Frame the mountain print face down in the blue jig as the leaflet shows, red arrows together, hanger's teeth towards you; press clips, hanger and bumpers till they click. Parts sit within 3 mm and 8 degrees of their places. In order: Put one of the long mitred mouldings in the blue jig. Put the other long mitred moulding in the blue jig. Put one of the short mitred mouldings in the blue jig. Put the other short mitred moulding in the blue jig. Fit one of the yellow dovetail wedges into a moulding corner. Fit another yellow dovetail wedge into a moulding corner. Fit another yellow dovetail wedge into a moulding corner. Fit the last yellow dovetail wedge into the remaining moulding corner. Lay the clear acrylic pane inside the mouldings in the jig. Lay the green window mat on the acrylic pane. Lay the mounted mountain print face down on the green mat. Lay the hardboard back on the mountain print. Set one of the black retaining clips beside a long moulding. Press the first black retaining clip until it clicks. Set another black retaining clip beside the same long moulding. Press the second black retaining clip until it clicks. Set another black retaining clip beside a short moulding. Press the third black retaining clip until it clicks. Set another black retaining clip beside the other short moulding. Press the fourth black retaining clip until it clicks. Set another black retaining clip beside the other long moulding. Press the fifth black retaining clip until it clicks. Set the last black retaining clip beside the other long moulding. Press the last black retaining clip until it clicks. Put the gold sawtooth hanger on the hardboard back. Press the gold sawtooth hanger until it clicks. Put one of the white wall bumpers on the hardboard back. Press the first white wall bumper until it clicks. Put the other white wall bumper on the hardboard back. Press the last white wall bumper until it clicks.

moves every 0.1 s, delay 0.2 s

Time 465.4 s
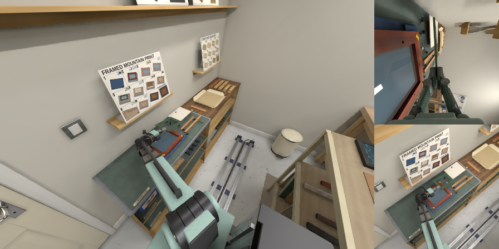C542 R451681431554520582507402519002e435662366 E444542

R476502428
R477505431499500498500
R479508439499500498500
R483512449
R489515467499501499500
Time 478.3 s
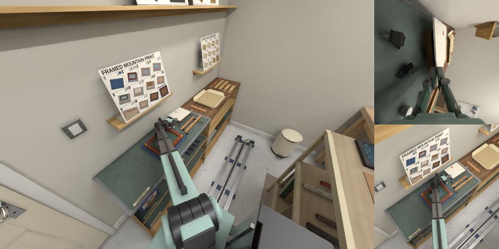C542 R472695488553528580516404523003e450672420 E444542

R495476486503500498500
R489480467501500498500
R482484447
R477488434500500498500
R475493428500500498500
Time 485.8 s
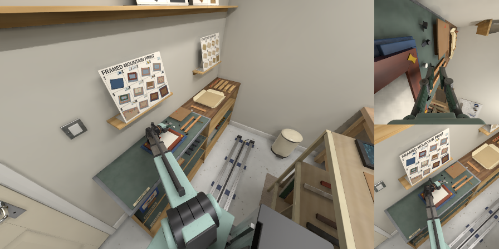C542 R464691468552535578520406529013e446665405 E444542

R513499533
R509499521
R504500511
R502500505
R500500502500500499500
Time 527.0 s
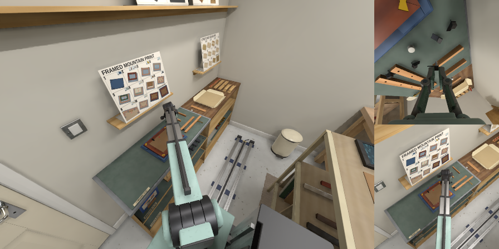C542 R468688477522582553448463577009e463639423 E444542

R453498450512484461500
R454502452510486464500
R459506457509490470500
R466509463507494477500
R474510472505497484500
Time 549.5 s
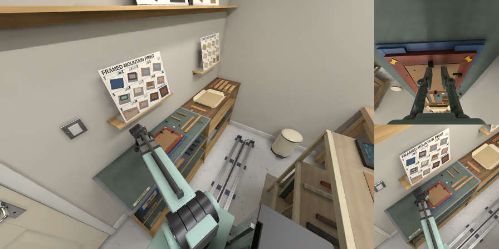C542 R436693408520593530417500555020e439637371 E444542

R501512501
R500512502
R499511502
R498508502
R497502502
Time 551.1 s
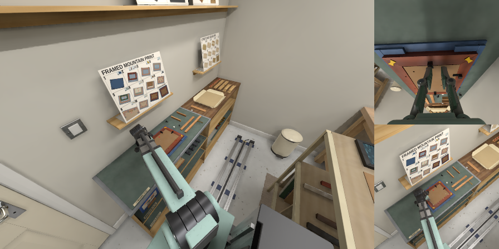C542 R436692408518593530417498555024e441636370 E444542

R533486509511522536500
R536488516508528537500
R536491525502533534500
R535496534493537529500
R533500540486539524500
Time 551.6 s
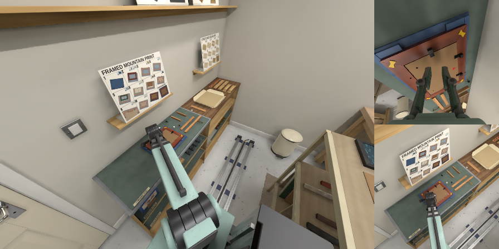C542 R448687412487590541447459574024e468633367 E444542

R531502544480539521500
R530504545478540520500
R530504546477540518500
R531504546476540516500
R532504548475540513500
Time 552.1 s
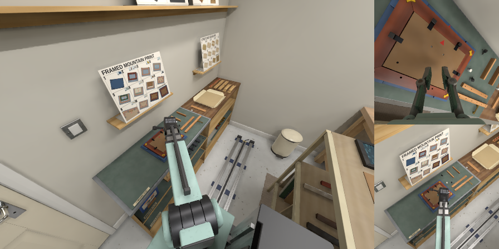C542 R462687429476592530511471595024e482633391 E444542

R532504548474541511500
R532504549473541509500
R531505549472541506500
R527507550472540500500
R521510550471538493500
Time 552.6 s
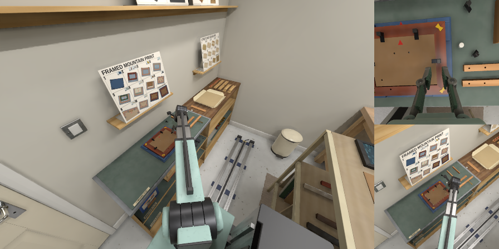C542 R475689450471595510566512574024e494633423 E444542

R512513546472533484500
R504515541472527477500
R498514533476520475500
R496511526480515477500
R497508518485510483500
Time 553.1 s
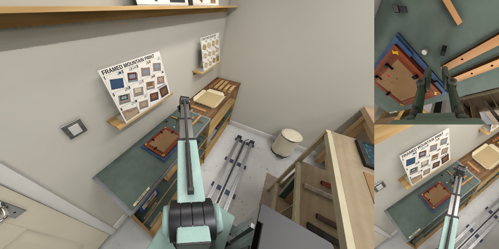C542 R482694469487597481595517526024e489637458 E444542

R498505512490506488500
hold
R499501502498501497500
hold
hold
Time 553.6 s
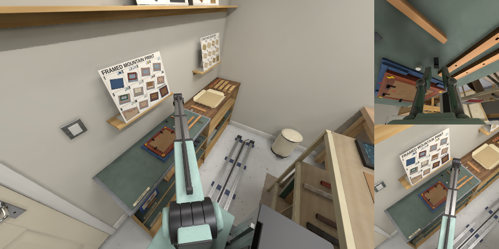C542 R481696476504594465599500512024e481641471 E444542

hold
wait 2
R500506501
R500511501500499500500
R500514501
R500512500
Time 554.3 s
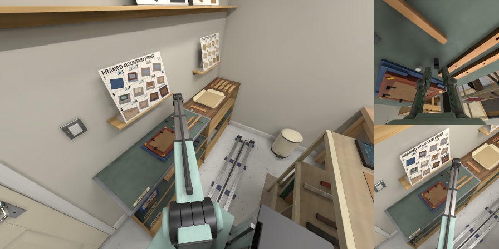C542 R480698476504594465599500512024e481643471 E444542

hold
hold
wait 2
R500500500500500500476
hold
hold
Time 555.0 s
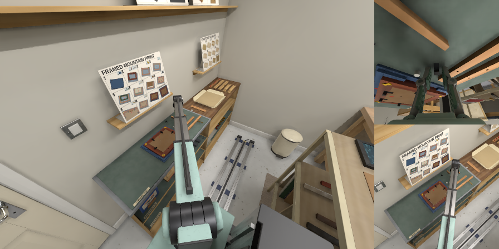C542 R480701476505593465599500513024e481645471 E444542

hold
hold
hold
R500497499
R501490498501499501500
R507483490504498505500
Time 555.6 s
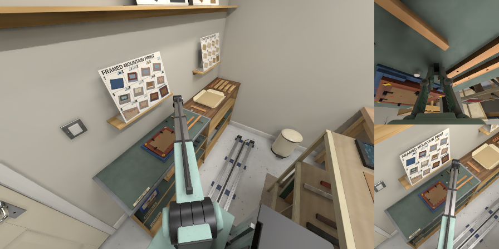C542 R480701476505593465599500513011e481645471 E444542

R518479477510495512500
R528478463516492519500
R536477452521490525500
R539477446524488527500
R540477443526487528500
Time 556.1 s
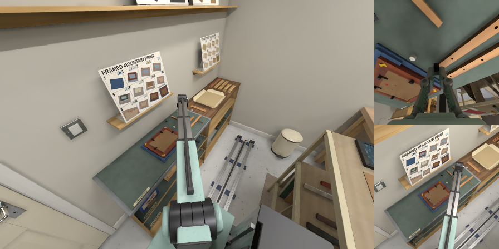C542 R488693466489597479596516522011e496636453 E444542

R533479439527484524500
R521482434528480518500
R504489432529476509500
R488495434527473500500
R472504448519474490500
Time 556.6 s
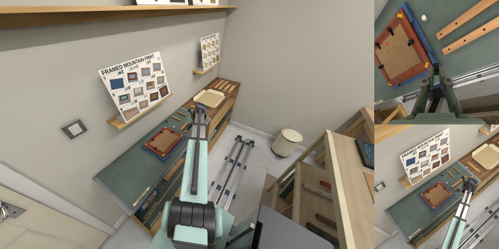C542 R500685439459591510578530555011e520632409 E444542

R457512471508477481500
R451517490499482476500
R453518501496486476500
R463514502496490481500
R475510501497494486500
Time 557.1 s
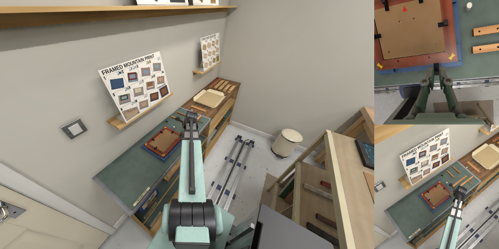C542 R485689426477597511560505580011e499632395 E444542

R485506500498497492500
hold
R498501500499499499500
R499500500
hold
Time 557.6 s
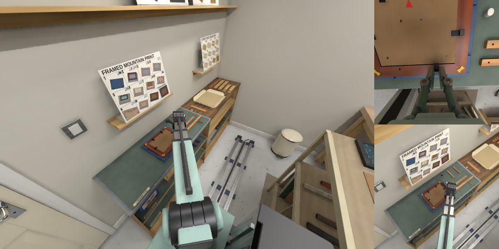C542 R478692427490599507555500583011e487634398 E444542

hold
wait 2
R500505500
R499509500
R499512500
R499511501
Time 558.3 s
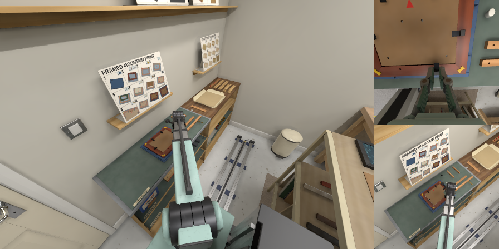C542 R477692427490599506555500584011e487635398 E444542

R500508500
hold
hold
hold
R500500500500500500510
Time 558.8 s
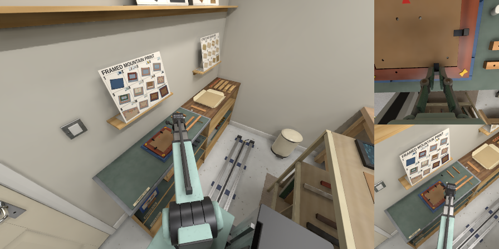C542 R477696427489599507555500584011e487637398 E444542

R500500500500500500509
hold
hold
R500499500
R500492500
R500486501
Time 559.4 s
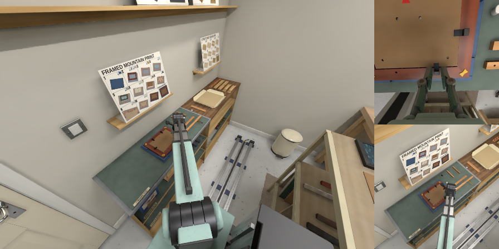C542 R477696427489599507555500584020e487637398 E444542

R500486509
R500492516
R500500516
R500506509
R499509503
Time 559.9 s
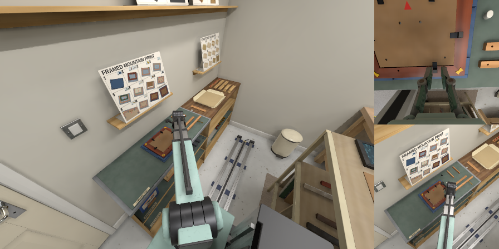C542 R477692430490599507555500584020e487634402 E444542

R499511500
R499511500
R500513501
R500512502
R500510503
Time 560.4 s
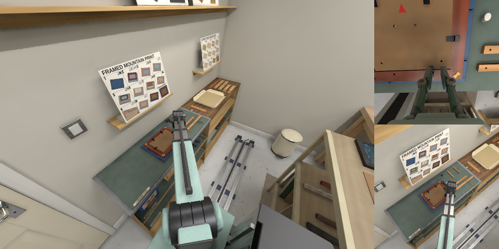C542 R477694431489599506555501584020e486636403 E444542

R501505503
R502500503
R502499503
R501500502
hold
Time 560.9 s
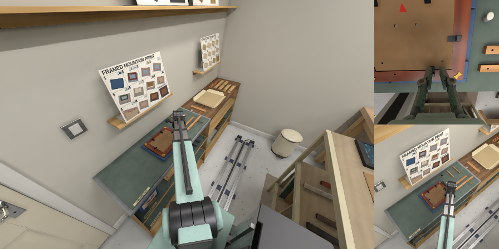C542 R477694431489599505555501584020e487636403 E444542

hold
R500497500501501500504
R500492502500503500500
R501485506498511502500
R501481513495520505500
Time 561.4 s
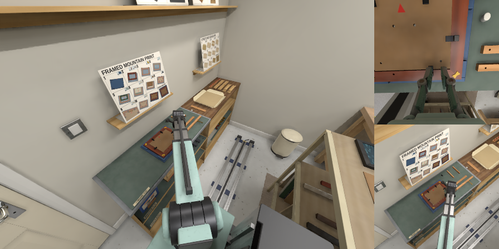C542 R477694431489599506555500583024e487635403 E444542

R498483521491531507500
R494487529488538509500
R489494535486542509500
R485499538484542509500
R482502540483542508500
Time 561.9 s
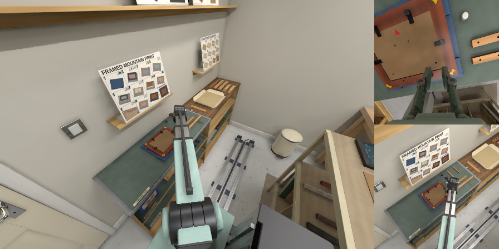C542 R476687439483598501581514556024e489630415 E444542

R481504540483543508500
R482504541482543507500
R482504540481542506500
R482503541479541505500
R481503541478541504500
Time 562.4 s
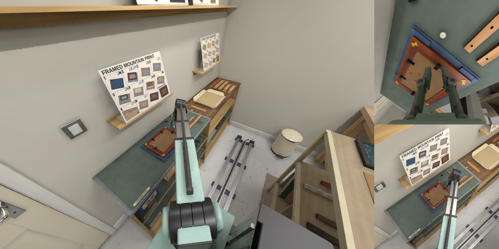C542 R469688456469595492595530493024e488633438 E444542

R481503542477541504500
R481505542477540504500
R479508542477538504500
R477512541477536503500
R476516538480530502500
